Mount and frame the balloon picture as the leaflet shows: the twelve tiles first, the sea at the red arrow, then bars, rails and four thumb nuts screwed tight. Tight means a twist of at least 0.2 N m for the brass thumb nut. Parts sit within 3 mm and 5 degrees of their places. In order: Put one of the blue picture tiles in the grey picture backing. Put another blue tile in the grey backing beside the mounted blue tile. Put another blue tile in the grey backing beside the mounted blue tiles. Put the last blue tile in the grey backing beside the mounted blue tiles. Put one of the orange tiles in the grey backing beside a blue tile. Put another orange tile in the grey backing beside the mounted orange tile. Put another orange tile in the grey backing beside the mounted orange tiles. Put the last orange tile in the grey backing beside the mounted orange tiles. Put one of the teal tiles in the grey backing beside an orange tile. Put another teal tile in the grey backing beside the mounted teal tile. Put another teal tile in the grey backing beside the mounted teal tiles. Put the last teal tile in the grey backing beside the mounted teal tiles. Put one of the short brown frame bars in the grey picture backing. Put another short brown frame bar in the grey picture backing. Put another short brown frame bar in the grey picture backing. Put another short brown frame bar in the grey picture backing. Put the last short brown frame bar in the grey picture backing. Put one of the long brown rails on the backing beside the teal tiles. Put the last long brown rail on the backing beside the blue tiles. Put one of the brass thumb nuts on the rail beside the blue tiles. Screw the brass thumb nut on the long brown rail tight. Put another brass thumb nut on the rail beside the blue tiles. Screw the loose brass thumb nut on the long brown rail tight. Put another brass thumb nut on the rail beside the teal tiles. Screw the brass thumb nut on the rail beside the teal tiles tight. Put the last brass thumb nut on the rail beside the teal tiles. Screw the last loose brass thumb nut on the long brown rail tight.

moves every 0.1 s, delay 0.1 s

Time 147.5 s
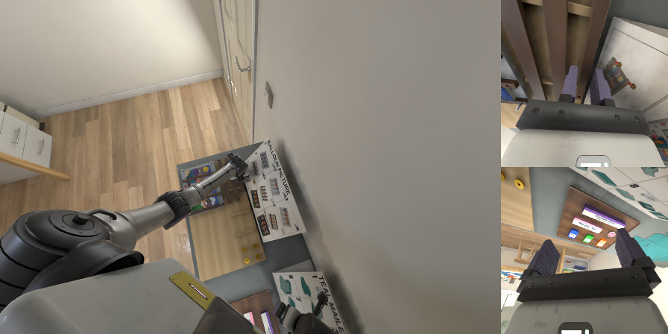C569 R535681189483598487580506440094e495633129 L487735325500600499595500530024e437654271

hold
hold
hold
L500500500500500500476
hold
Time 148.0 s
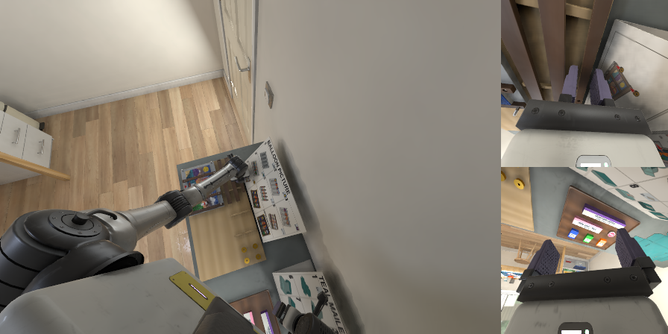C569 R535681188483598487580506440094e495633129 L487736325500600500595500530024e437654271

L500500500
hold
hold
hold
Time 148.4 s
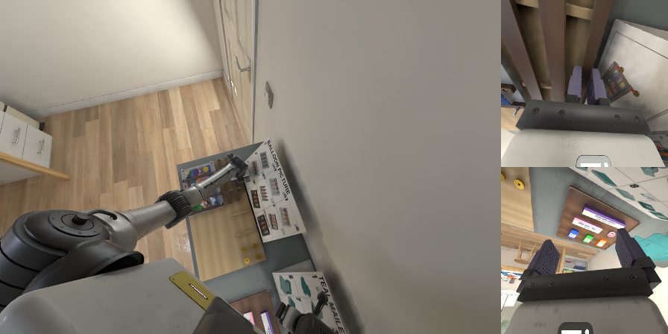C569 R535681189483598487580506440094e495633129 L487736325500600500595500530013e437654271

L500498500
L500488500
L496477501500503500500
L479472506500515500500
L458474510500529500500
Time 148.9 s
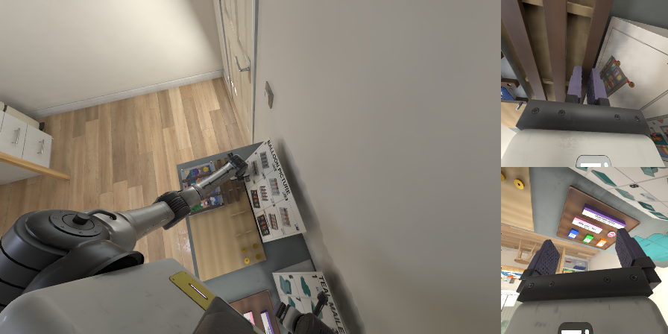C569 R535681188483598487580506440094e495633129 L486730325501600500596499527013e431654270

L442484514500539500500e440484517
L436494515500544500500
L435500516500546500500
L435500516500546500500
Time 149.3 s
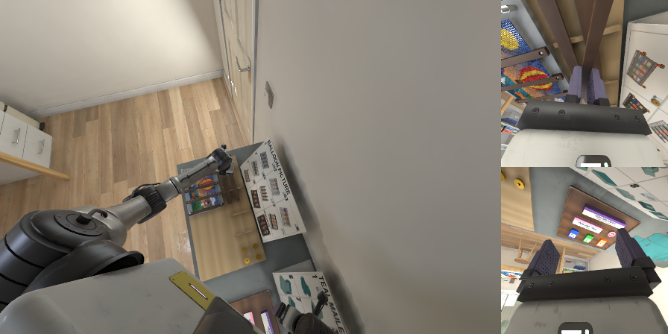C569 R535681189483598487580506440094e495633129 L463725330500600500596500472013e407646277

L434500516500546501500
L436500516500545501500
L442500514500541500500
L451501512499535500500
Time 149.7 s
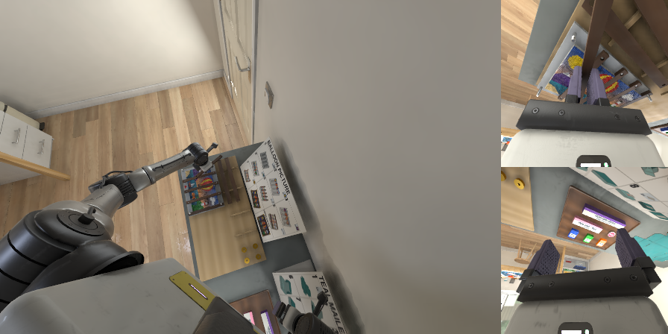C569 R535681189483598487580506440094e495633129 L437725336500600500559500420013e391634283

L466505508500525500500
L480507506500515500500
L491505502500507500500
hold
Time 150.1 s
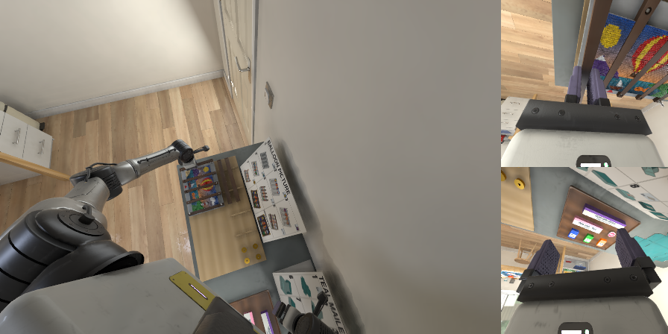C569 R535681188483598487580506440094e495633129 L424727339500600500532500405013e387631285

L500500500
L501500499500500500500
hold
L500502500
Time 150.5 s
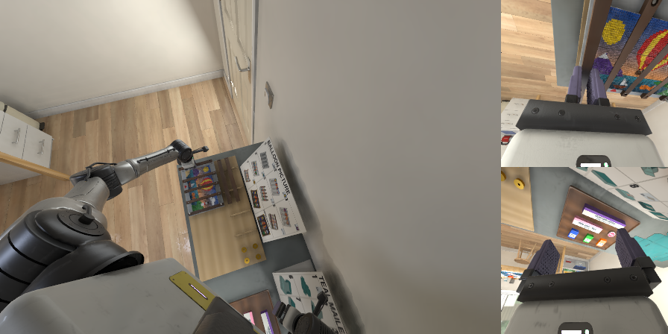C569 R535681188483598487580506440094e495633129 L424727339500600500531500405013e387631285

L500503501
L501505501
L501505500
L500506500
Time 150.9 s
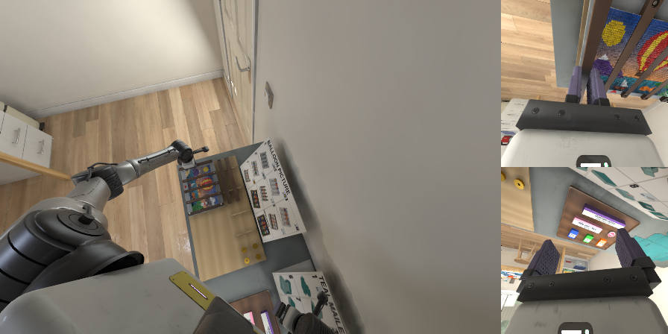C569 R535681189483598487580506440094e495633129 L424728339500600500531500405013e389632285

L500505500
L500505500
L500505500
L501504501
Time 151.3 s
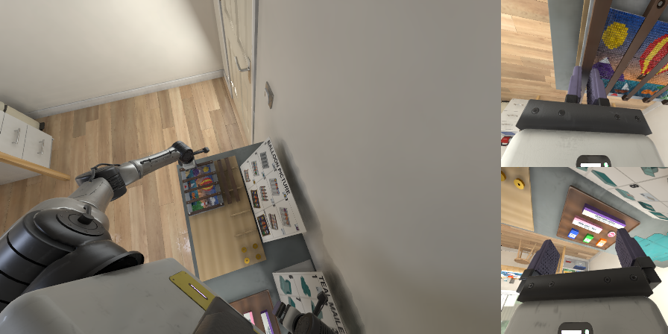C569 R535681189483598487580506440094e495633129 L424731339500600500531500405013e390633285

L502502502
L500501501
L498500501
L498500499
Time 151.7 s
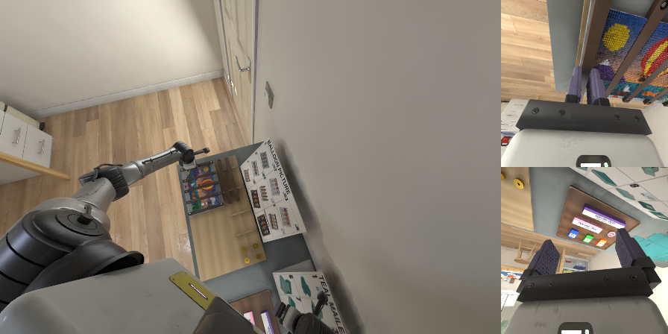C569 R535681188483598487580506440094e495633129 L424731339500600500531500405013e391633286

L499500498
L501501499
L503501500
L502500501
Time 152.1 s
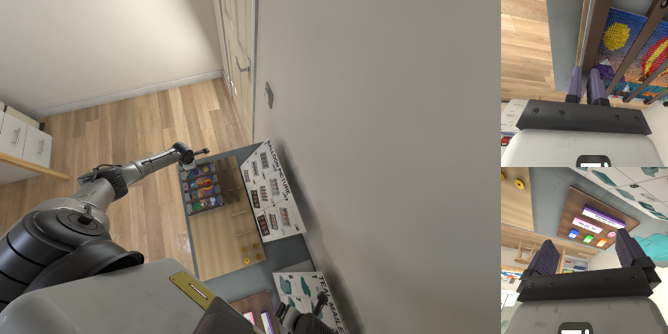C569 R535681188483598487580506440094e495633129 L424732339500600500531500405013e391634285

L500500501
L499502501
L500504501
L500505500
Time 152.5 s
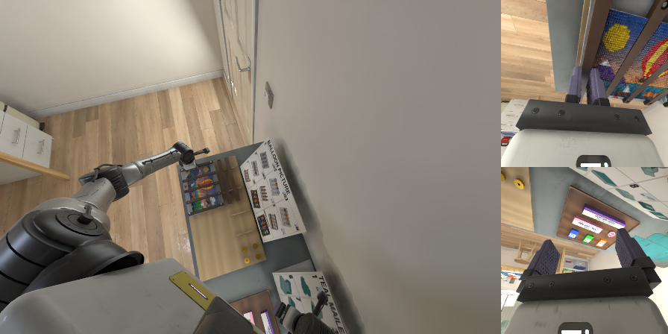C569 R535681189483598487580506440094e495633129 L424732339500600500531500405013e392634285

L500505500
L500505500
L500505500
hold
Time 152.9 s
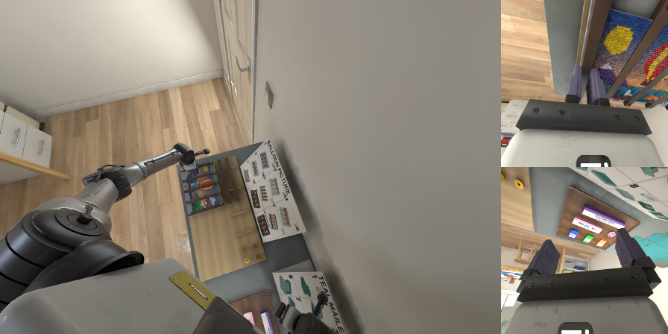C569 R535681189483598487580506440094e495633129 L424734339500600500531500405013e393635285

hold
L500500500
hold
hold
hold
L500500500500500500519
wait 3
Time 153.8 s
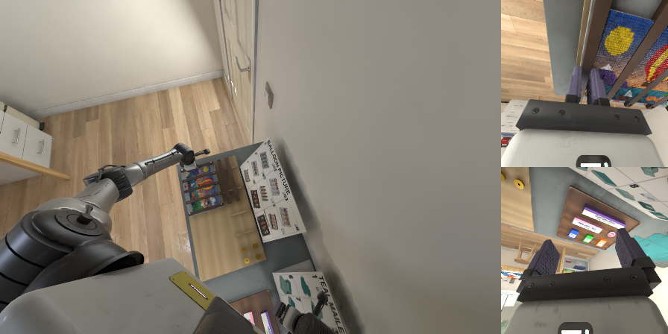C569 R535681189483598487580506440094e495633129 L424734339500600500531500405017e393635285

hold
hold
hold
L501491499500499500500
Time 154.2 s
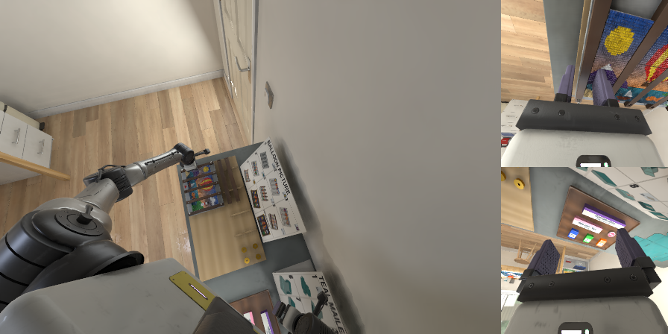C569 R535681189483598487580506440094e495633129 L424734339500600500531500405032e393635285

L504479497500496500500
L517476488500482500500
L535482476500465500500
L551491464500452500500
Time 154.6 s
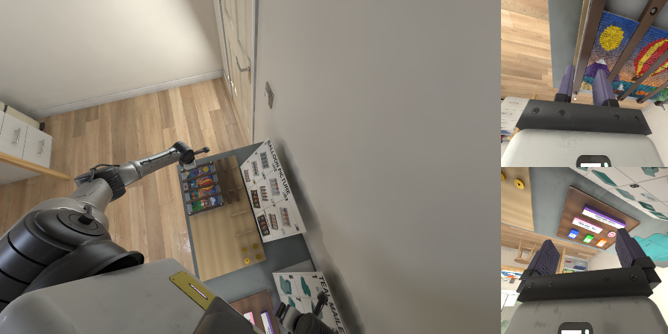C569 R535681189483598487580506440094e495633129 L428727336500600500546500411032e389634282

L557496460500446500500
L558499461500444500500
L558501461500444500500
L553502463500447500500
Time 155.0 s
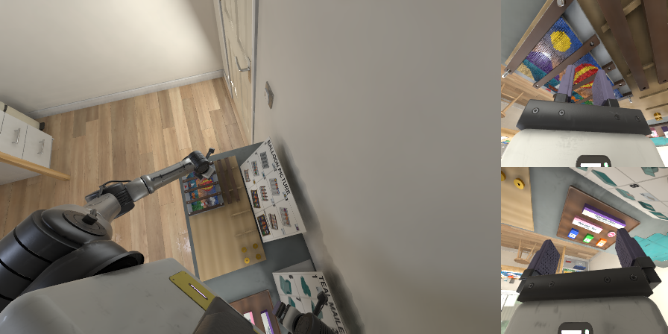C569 R535681189483598487580506440094e495633129 L451725321500600500594500467032e400646268

L547502467500453500500
L534505477500465500500
L521509486500479500500
L509508494500490500500
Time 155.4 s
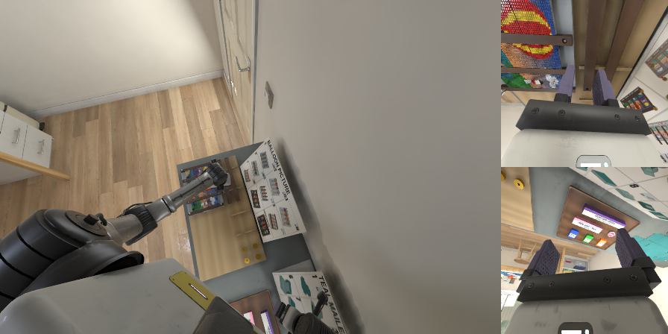C569 R535681188483598487580506440094e495633129 L469727309500600500597500525032e413654256

L503503498
hold
hold
L498503507
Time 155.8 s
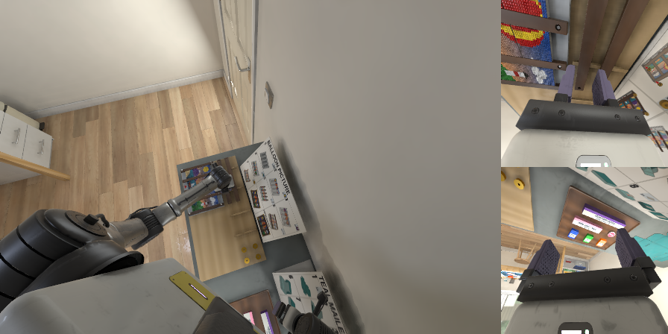C569 R535681188483598487580506440094e495633129 L470728308500600500595500530032e414655255

L496506515
L493508523
L492510525
L493513523
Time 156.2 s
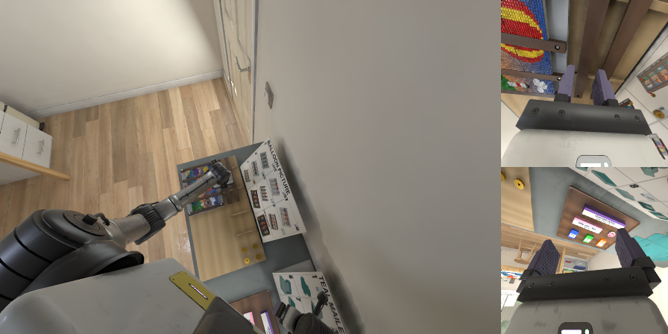C569 R535681188483598487580506440094e495633129 L467731316500600500595500530032e416654261

L495514519
L496514511
L498512504
L500507500
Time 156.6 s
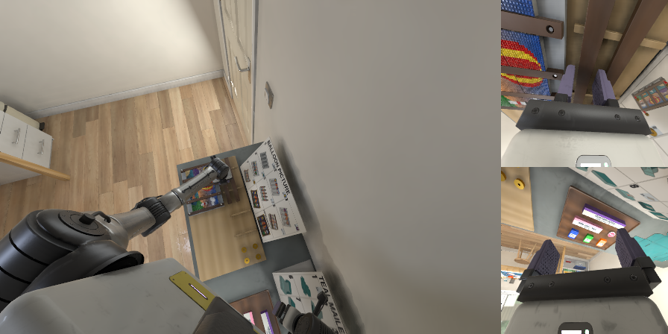C569 R535681189483598487580506440094e495633129 L466737322500600500595500530032e420654265

hold
L500500500
hold
hold
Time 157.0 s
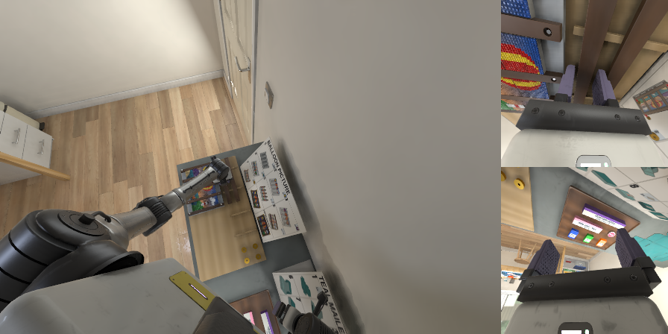C569 R535681188483598487580506440094e495633129 L466738321500600500595500530032e420654265

hold
L500500500500500500468
L500500500
hold
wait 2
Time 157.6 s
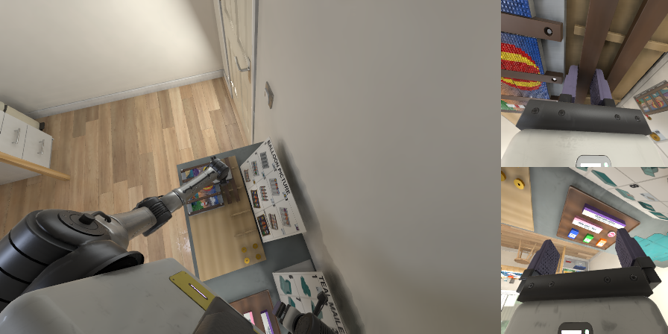C569 R535681189483598487580506440094e495633129 L466738321500600500595500530022e420654265

hold
L500493500
L500481500
L489472497
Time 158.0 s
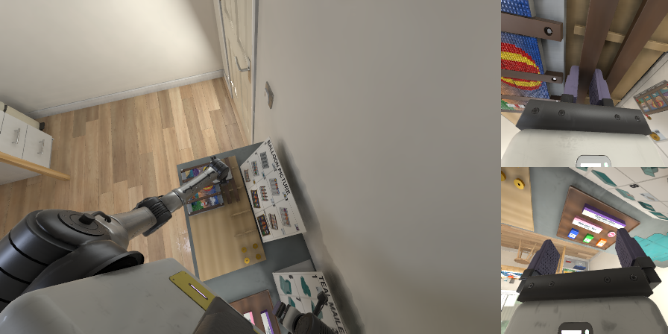C569 R535681188483598487580506440094e495633129 L466736321500600500595500530021e418654264

L470471491
L450478485
L439489481
L436497480
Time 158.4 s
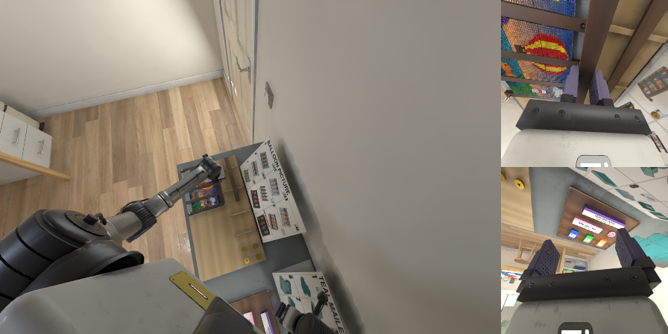C569 R535681188483598487580506440094e495633129 L452725317500600500595500530021e401650257

L435500480
L439501481
L446501483
L459504487
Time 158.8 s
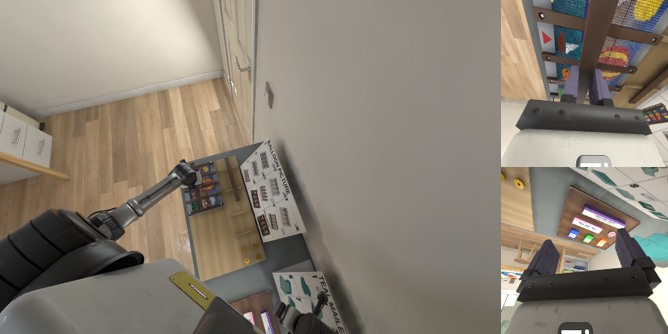C569 R535681189483598487580506440094e495633129 L427725309500600500595500530021e384641248

L474508492
L487508496
L495505498
hold
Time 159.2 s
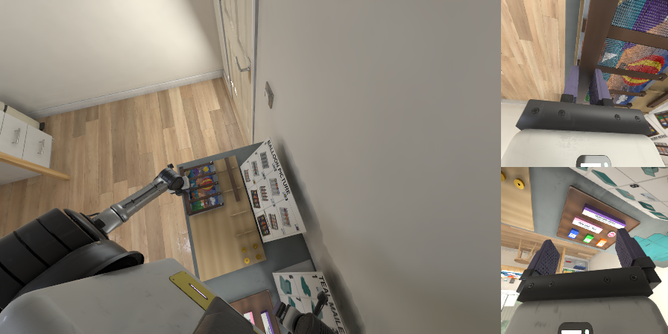C569 R535681188483598487580506440094e495633129 L417728305500600500595500530021e381639246

hold
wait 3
L501501500
L501503500
L500505500
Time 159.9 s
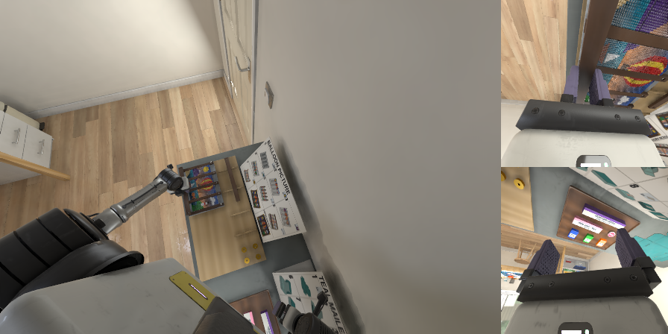C569 R535681189483598487580506440094e495633129 L417728305500600500595500530021e381639246

L500505500
L500505500
L500505500
L500506500
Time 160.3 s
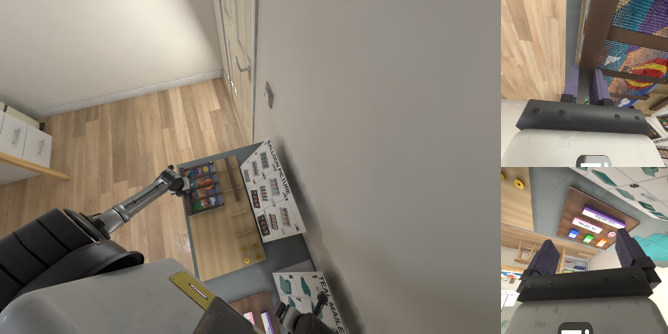C569 R535681188483598487580506440094e495633129 L417731305500600500595500530021e382640247

L500506500
L499504501
L498501502
L498501500
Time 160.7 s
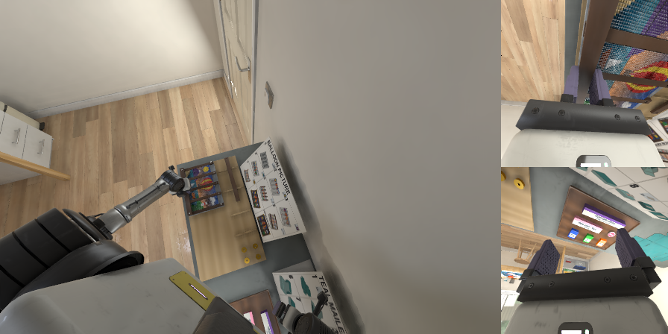C569 R535681188483598487580506440094e495633129 L417732305500600501595500530021e383641247

L499501499
L500501499
L502501499
L502501501
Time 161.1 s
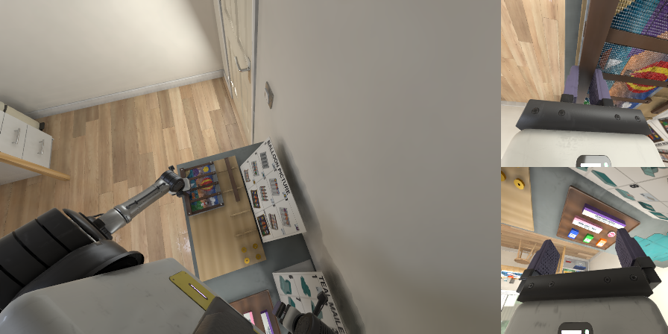C569 R535681189483598487580506440094e495633129 L417732305500600501595500530021e383641246

L501502502
L500502501
L500502500
L500503500
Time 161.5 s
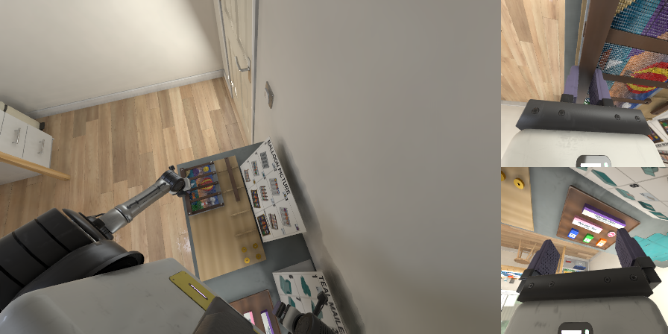C569 R535681189483598487580506440094e495633129 L417733306500600501595500530021e383641247

L500504500
L500505500
L500505500
L500500500500500500500
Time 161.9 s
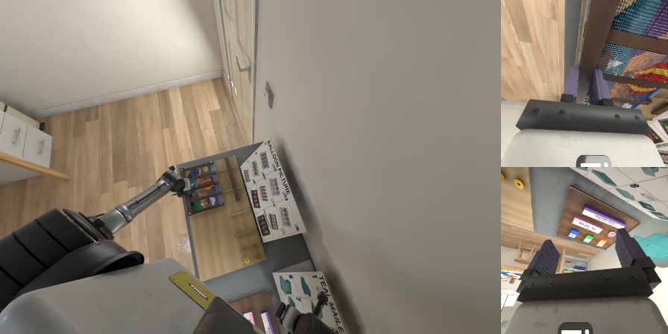C569 R535681189483598487580506440094e495633129 L417733305500600500595500530021e384641247

hold
L500500500500500500500
hold
hold
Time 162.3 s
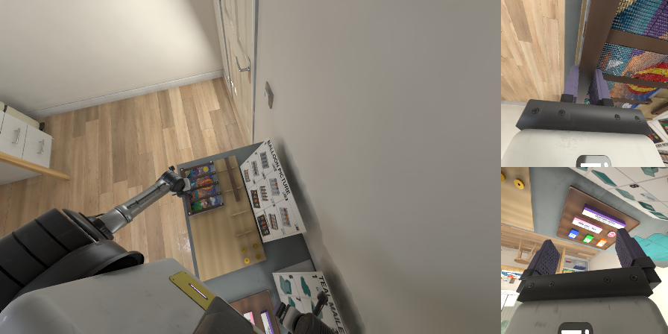C569 R535681189483598487580506440094e495633129 L417733305500600500595500530021e383641247

hold
L499500500
L498501500
hold
L500501499
L502501499
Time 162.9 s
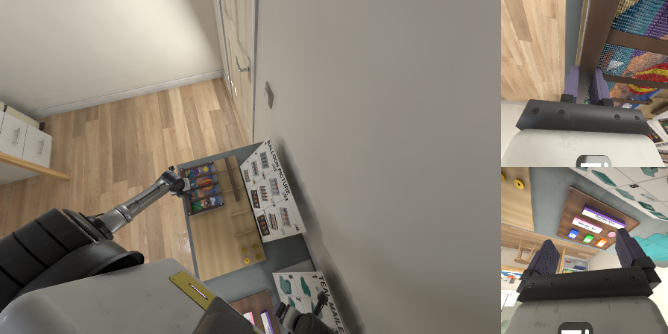C569 R535681189483598487580506440094e495633129 L417733305500600500595500531021e383641247

L503501501
L503502503
L500501503
L499501503
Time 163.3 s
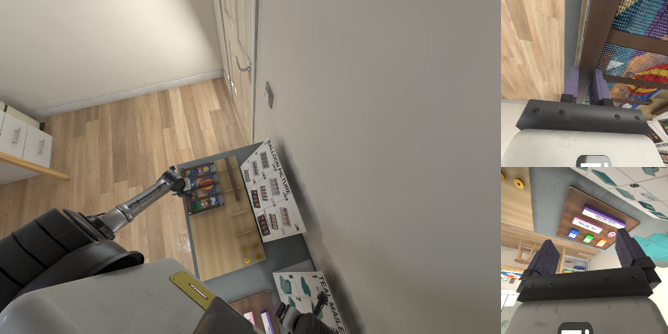C569 R535681188483598487580506440094e495633129 L417734306500600499595500531021e384641247

L499501501
L500501500
L500502500
hold
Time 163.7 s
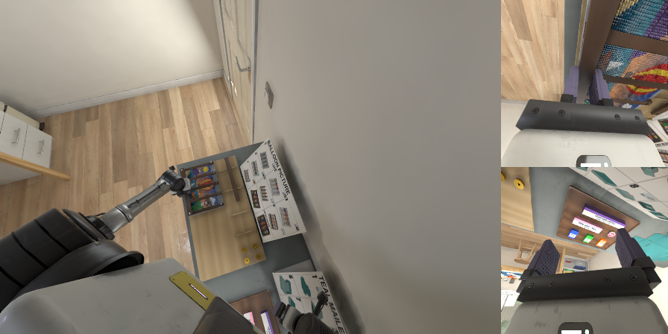C569 R535681189483598487580506440094e495633129 L417734305500600499595500531021e384641247

hold
L500502500
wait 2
L500500500500500500500
hold
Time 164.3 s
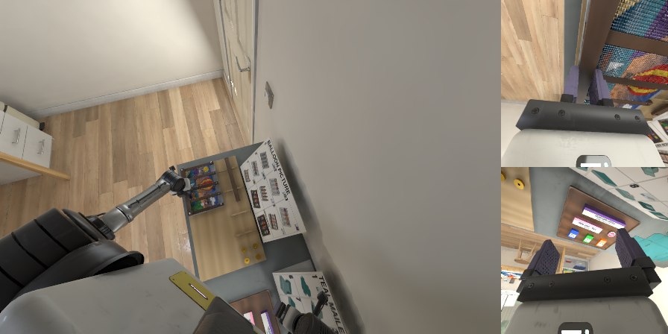C569 R535681188483598487580506440094e495633129 L417734305500600499595500531021e384641247

hold
hold
L500500500500500500514
L500500500500500500511
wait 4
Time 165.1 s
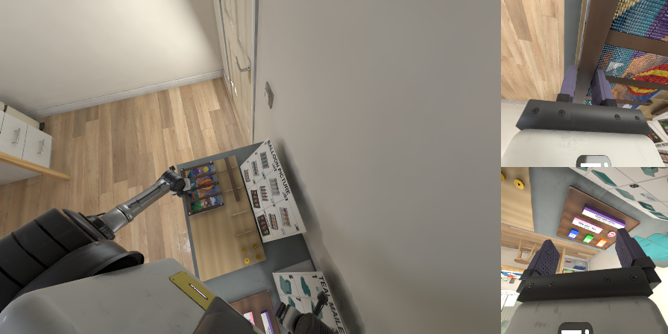C569 R535681189483598487580506440094e495633129 L417734305500600499595500531032e384641247

L500497500
L501488500501500500500
L507480501
L526479503
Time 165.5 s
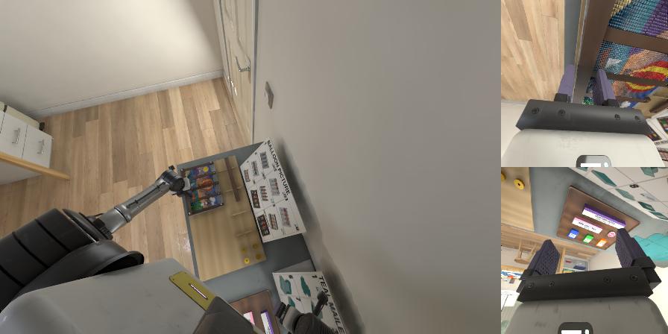C569 R535681188483598487580506440094e495633129 L418730305500600500595500530032e382640246

L547483504
L561491505
L564497505
L564500506
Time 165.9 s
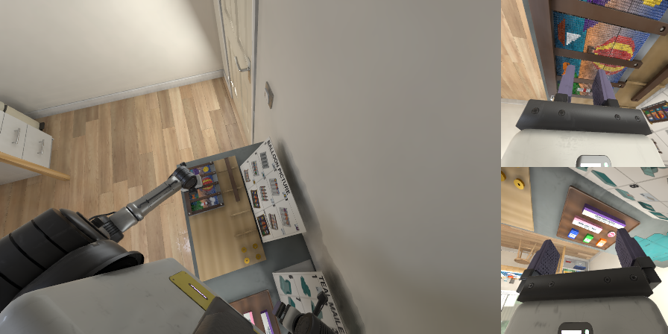C569 R535681188483598487580506440094e495633129 L440725308500600500595500531032e393647249

L564500506
L564500505
L562500505
L555501505
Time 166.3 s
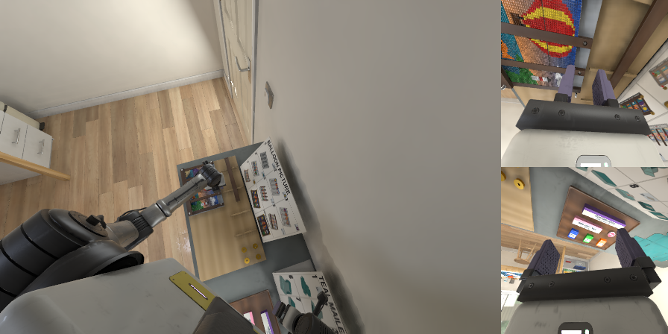C569 R535681188483598487580506440094e495633129 L466725310500600500595500531032e412654254

L546503504
L530507502
L517509501
hold
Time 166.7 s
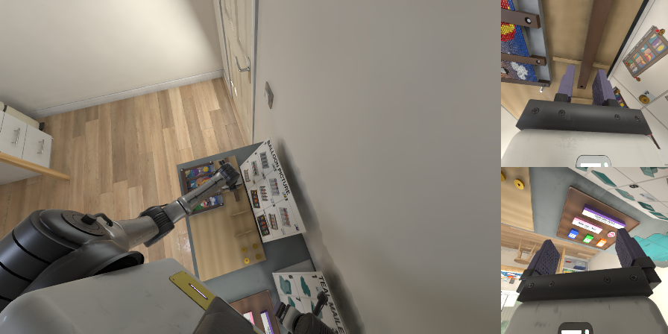C569 R535681188483598487580506440094e495633129 L480728312500600500595500531032e424656258

L501502500
hold
hold
L498503507
L496506515
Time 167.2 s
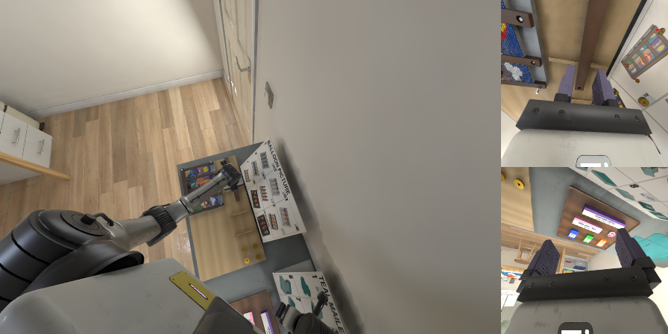C569 R535681188483598487580506440094e495633129 L480729312500600500595500530032e425656258

L493508523
L492510525
L492512524
L494514519
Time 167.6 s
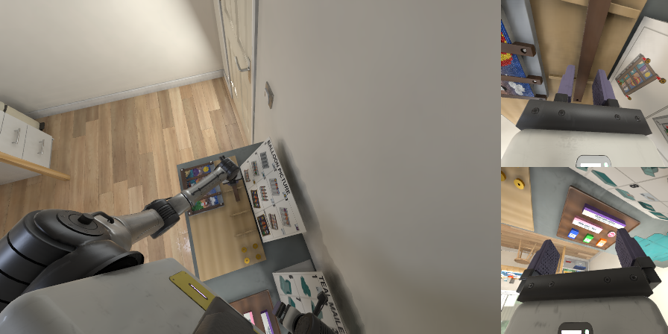C569 R535681189483598487580506440094e495633129 L477733322500600500595500530032e427655265

L497514511
L499512504
L500507500
hold
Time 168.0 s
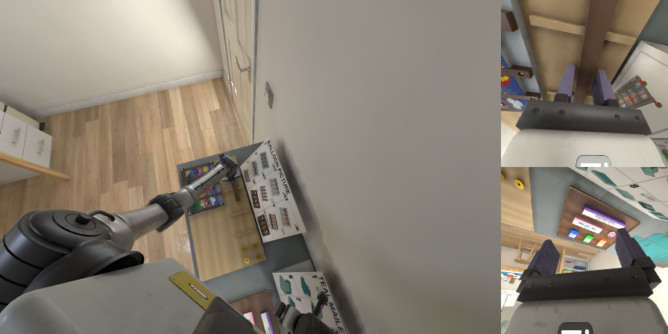C569 R535681188483598487580506440094e495633129 L476738325500600500595500531032e430654268

L500500500
hold
L500500500500500500468
hold
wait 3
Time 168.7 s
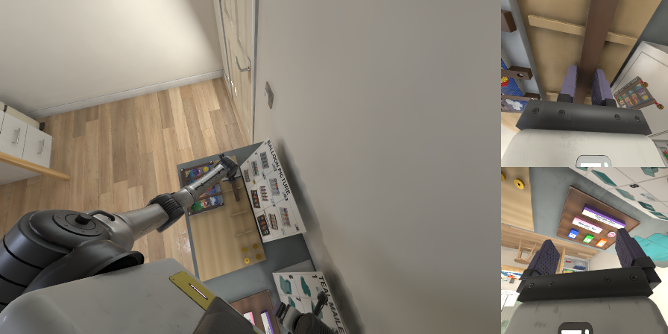C569 R535681189483598487580506440094e495633129 L476738325500600500595500530022e430654268

hold
L500498500
L500488500
L497477499
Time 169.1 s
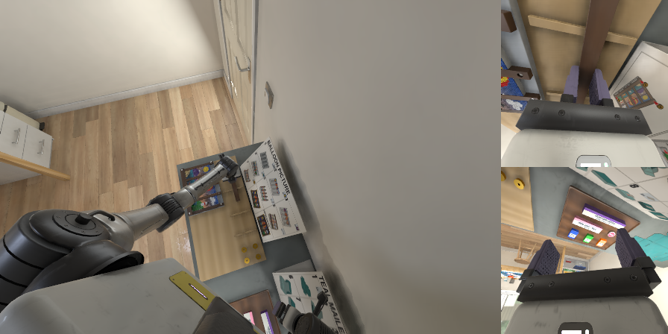C569 R535681189483598487580506440094e495633129 L476737325500600500595500530021e429654268

L482471494e469498491
L466473488
L455483485
L456495486
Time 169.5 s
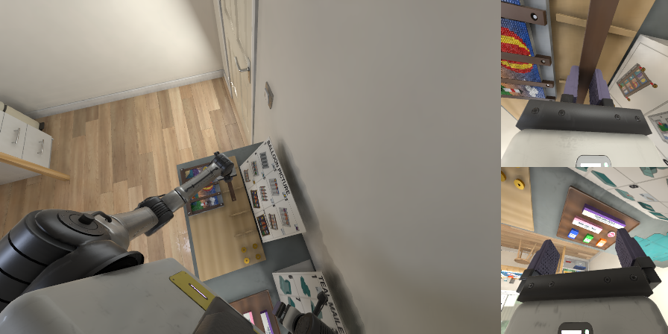C569 R535681189483598487580506440094e495633129 L467726322500600500595500530021e414653262

L468505490
L481509494
L493507497
hold
